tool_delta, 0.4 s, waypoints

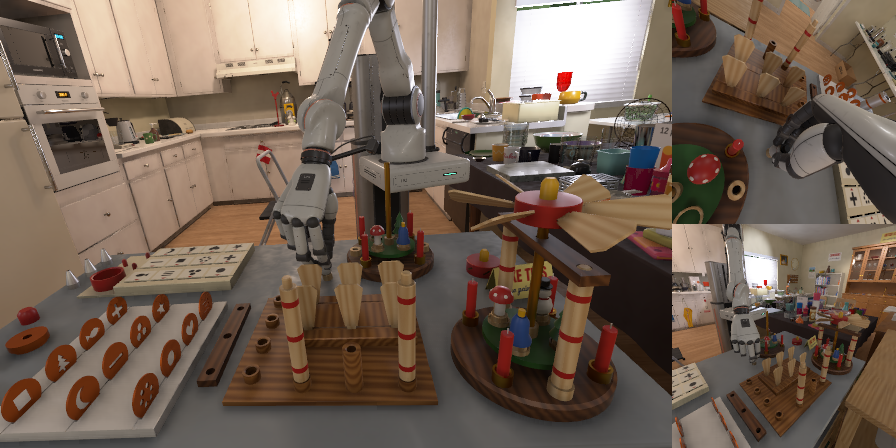R -52 315 645, 5 99 13, -39 14 -91, 12, tips 22 49 177, 34 80 178, 9 84 178, -14 57 91, -30 56 82. Base. Camera 371, -3 35 94, 100 8 0

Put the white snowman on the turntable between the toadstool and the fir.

R502488436500501509488t500511497i499494498m499492497r500501494l501502495 B500500500
